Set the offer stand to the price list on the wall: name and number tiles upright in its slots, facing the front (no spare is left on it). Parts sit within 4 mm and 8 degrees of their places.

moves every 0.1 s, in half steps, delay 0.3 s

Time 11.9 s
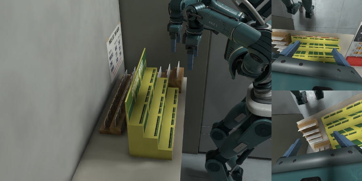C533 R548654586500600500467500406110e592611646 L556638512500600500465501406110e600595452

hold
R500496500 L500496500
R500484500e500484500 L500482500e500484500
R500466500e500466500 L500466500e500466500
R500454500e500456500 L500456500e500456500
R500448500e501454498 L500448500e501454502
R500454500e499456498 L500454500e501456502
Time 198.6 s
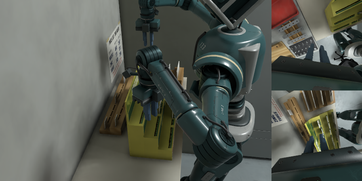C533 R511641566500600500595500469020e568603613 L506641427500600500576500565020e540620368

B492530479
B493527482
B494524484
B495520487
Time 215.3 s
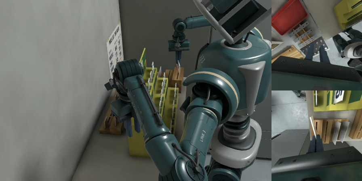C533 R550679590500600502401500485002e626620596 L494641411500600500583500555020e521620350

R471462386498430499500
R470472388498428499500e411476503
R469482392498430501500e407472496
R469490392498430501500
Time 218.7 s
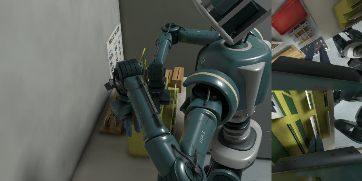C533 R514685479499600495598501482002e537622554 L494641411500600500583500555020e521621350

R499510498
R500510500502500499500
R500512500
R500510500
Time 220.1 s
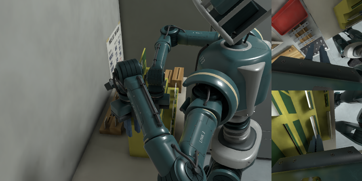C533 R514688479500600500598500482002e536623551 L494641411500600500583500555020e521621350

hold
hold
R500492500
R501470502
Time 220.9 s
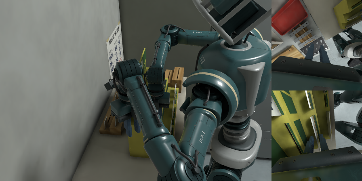C533 R514684479499600500598501482020e536620553 L494641411500600500583500555020e521621350

R526484628499508498500e584488603
R527490630500508500500e594492594
R529492631502506499500e605496588
R528496632501506498500e607500573
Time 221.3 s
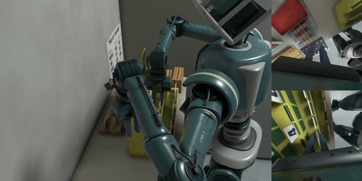C533 R519677502500600499597500477020e551616574 L494641411500600500583500555020e521621350

R528496632501508498500e612504563
R525496630500508500500e612502549
R523498631500508500500
R523498631502508499500
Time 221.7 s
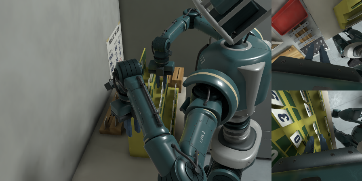C533 R524675531500600500596500472020e575617591 L494641411500600500583500555020e521621350

R519502632502506499500
R513510632502508499500
R502520629
R483538621e515512502
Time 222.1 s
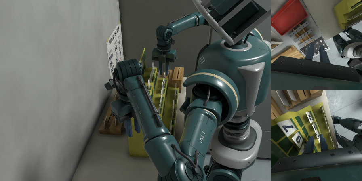C533 R529674560500600500594500466020e598618598 L494641411500600500583500555020e521621350

R466556614500498500500e487514499
R453572603502492499500e460518499
R444580593502486501500
R442586581502484501500
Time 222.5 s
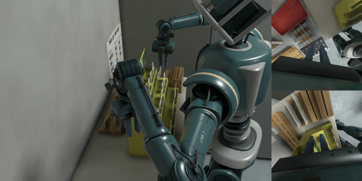C533 R528680588500600499593500464020e602621599 L494641411500600500583500555020e521621350

R449584567502486501500
R464570542502490501500
R478550519502494501500
R488528508
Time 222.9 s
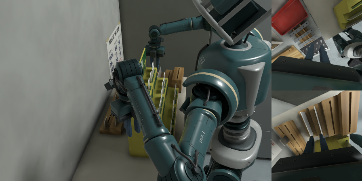C533 R517698608501600499596499473020e589629596 L494641411500600500583500555020e521621350

R492512502501498502500
hold
hold
hold
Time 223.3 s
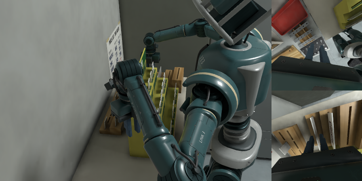C533 R513707612500600500597500477020e584633595 L494641411500600500583500555020e521621350

hold
R499508496
R498516494500498500500
R498516494
R499512498
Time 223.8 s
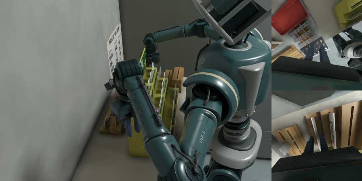C533 R513708612500600500597500477020e584633594 L494641411500600500583500555020e521621350

R500508500
R500506500500500500480
hold
hold
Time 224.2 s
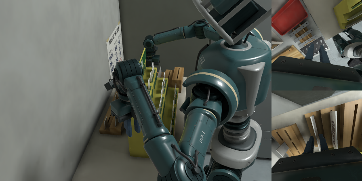C533 R513711611500600500598500478020e583634594 L494641411500600500583500555020e521621350

hold
hold
hold
R498496501
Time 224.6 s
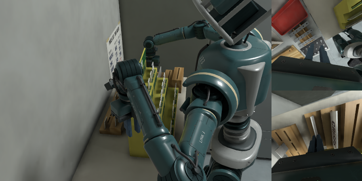C533 R513711611500600500598500478002e583635594 L494641411500600500583500555020e521621350

R498482501
R500464500501502502500
R500444494501516502500e515468508
R504428486500534500500
R510418478499552498500
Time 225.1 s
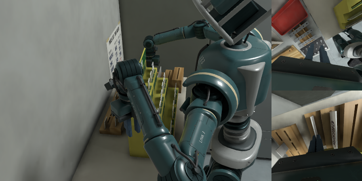C533 R513709611500600500597499478002e584633595 L494641411500600500583500555020e521621350

R513416471499564498500
R516424468499568498500
R518436468499570498500e522472504
R518442468498570501500e522470504
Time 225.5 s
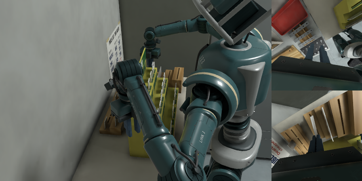C533 R514692608500600501586501449002e589625597 L494641411500600500583500555020e521621350

R519446465498570501500
R522448462499570498500
R521450458499570498500
R518450455500570500500
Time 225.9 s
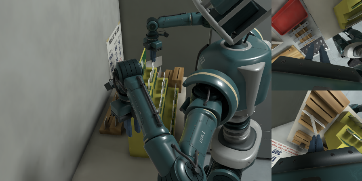C533 R518678600499600500549501413002e595619598 L494641411500600500583500555020e521621350

R518448453500570500500
R519448449499570498500e512474499
R517452445498570499500
R512454440498570501500
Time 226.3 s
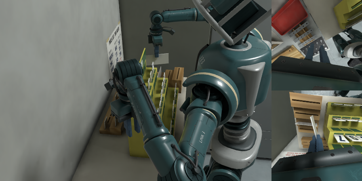C533 R523667591500600501497501400002e599615598 L494641411500600500583500555020e521621350

R508454433499568498500
R500456413499560498500
R490462393500548500500
R478474381500536500500e436462479
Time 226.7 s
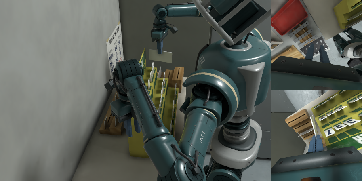C533 R526656578500600500447500415002e598610597 L494641411500600500583500555020e521621350

R471482377500528500500
R466490376500526500500
R464496377500524500500
R464498377502524499500
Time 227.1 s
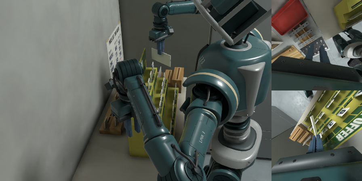C533 R523649554500600501422501438002e585603592 L494641411500600500583500555020e521621350

R463498378502524499500e409468430
R463500378501522502500e415470421
R461502378501522502500e417480414
R461508378501524502500e423484406
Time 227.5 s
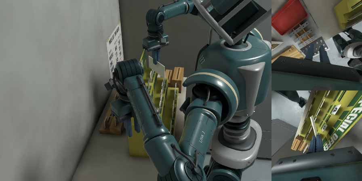C533 R516648527501600503412502453002e564596579 L494641411500600500583500555020e521621350

R459516381501528502500e429490400
R458532391502532501500e438502401
R460548405502538501500e449514409
R470554438501548504500e467516437
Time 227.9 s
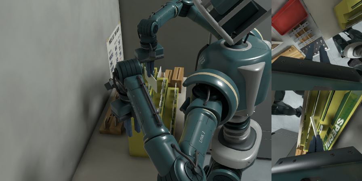C533 R508649499501600504405502470002e546592558 L494641411500600500583500555020e521621350

R480548473499552504500
R488540495499540504500
R494534502501524502500
R496522501500512500500
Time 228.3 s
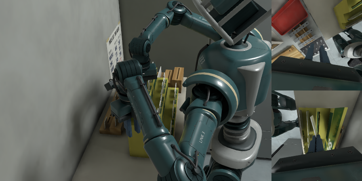C533 R501659482501600505400501502002e538595544 L493642411500600500583500555020e521621350

R498510501
hold
R500500500
hold
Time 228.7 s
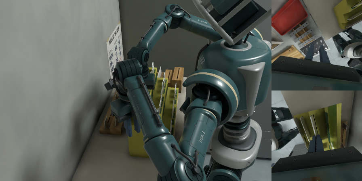C533 R500665482501600505402500518002e537597543 L494641411500600500583500555020e521621350

hold
R500502500
R500506500
R501510502502500501500
R500508500
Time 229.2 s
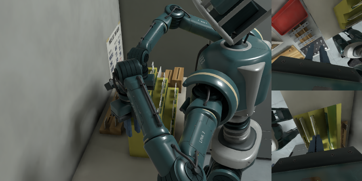C533 R500666482501600505402500518002e537597543 L494641411500600500583500555020e521621350

R499506498
R499506498
R500508500498500501500
R500510500496500501500
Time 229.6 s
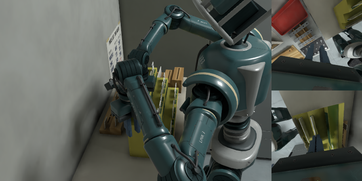C533 R499667481500600506402499518002e537598542 L494641411500600500583500555020e521621350

R501510502494500500500
R501510502494500500500
R501510502494500502500
R501510502
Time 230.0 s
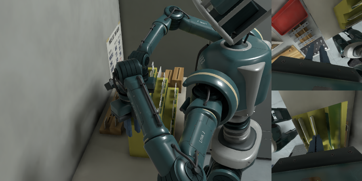C533 R500669482500600504402500518002e537599544 L494641411500600500583500555020e521621350

R500512500
R500512500
R500500500
hold
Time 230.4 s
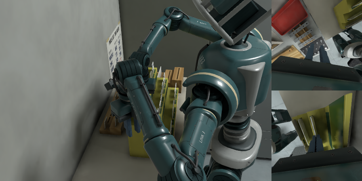C533 R500672482500600501402499518002e537601546 L494641411500600500583500555020e521621350

hold
hold
hold
hold
R500500500500500500518 L497502505500482500500
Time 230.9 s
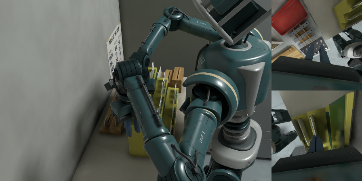C533 R500672482500600501402499518002e537601546 L494641411500600500583500555020e521621350

R500496500 L493506512500460500500
R500478500 L488510524500438500500
R502458506 L483514536500420500500
R518446532 L479518543500408500500
R535442565 L477520550500402500500
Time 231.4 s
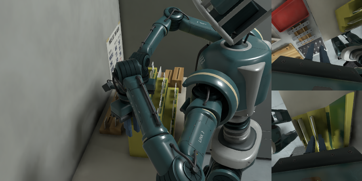C533 R500671482500600501402500518020e537600546 L493642413500600500570500572020e518620351

R537448591 L477522557500402500500
R529458608e565480587 L474524560500402500500
R521466617499500498500e570488584 L471524558498402501500
R517468618 L471524558499402502500
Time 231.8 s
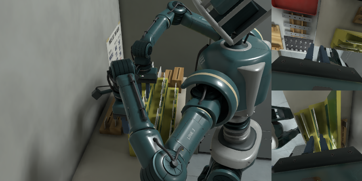C533 R505659492499600501402499518020e546594559 L488646423500600500507500600020e506621358

R514472619 L474524560501402502500e449508548
R512472621 L474526562500400500500e451504547
R510474622 L472526562500400500500
R506478621 L470526563501402502500
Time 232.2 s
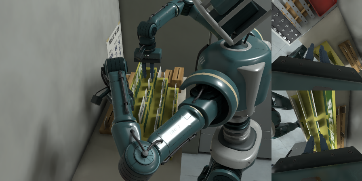C533 R509651517499600500402499518020e561593576 L482652436500600499438500578020e493623368

R500480623 L472526562501402502500
R498482621 L474526562500402500500
R496484618500500500500e539508520 L477526563500402500500
R497486611e531506514 L477526563501400502500
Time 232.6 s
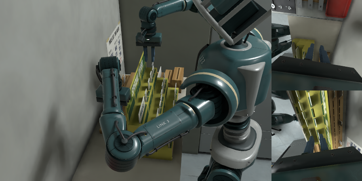C533 R510645545500600500402500518020e575596587 L475657450500600500401500514020e484625381

R497488590e519506509 L478526562501400502500e476506555
R498492565e510504505 L481528564501402502500e479506556
R499498534 L483528563501402502500e481510557
R498500509 L487530562501402502500e484512554
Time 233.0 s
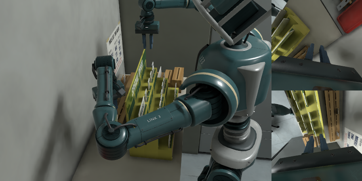C533 R510642570500600500402500518020e582598590 L470663464500600500418500442020e477628394

L489532562501402502500
L489534563501402502500
L494542566501402502500
R500500500 L499552569502402501500
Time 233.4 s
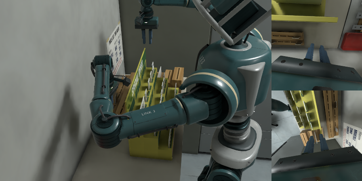C533 R509641576500600500402500518020e583598590 L467670478500600500480500402020e474630407

L505564569502402501500
L510576570501402502500e506536565
L513580565501404502500e510536557
L514578554501412502500
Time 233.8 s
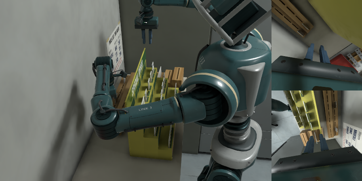C533 R509641576500600500402500518020e583598590 L466680493500600500552500415020e473637421

L511566537501434502500
L506548519502458501500
L502528508502478501500
L501512502500492500500
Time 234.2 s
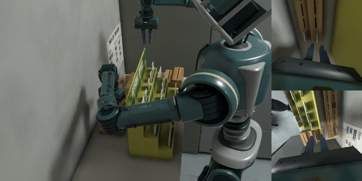C533 R509641576500600500402500518020e583598590 L469697507500600499594499467020e476645433

L501502502500498500500
L500500500
hold
hold
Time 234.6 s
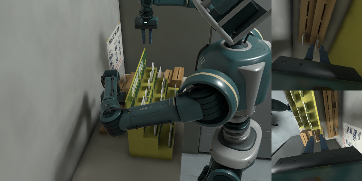C533 R509641576500600500402500518020e583598591 L469702508500600500598500481020e477647434

hold
L498510501
L498520501502502499500
L499522498
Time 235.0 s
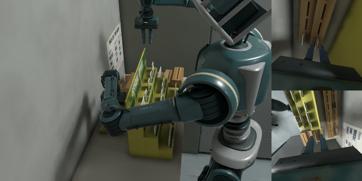C533 R509641576500600500402500518020e583598590 L469702508500600500598500481020e476647433

L499516498
L500510500
L501504502501500502480
L500502500
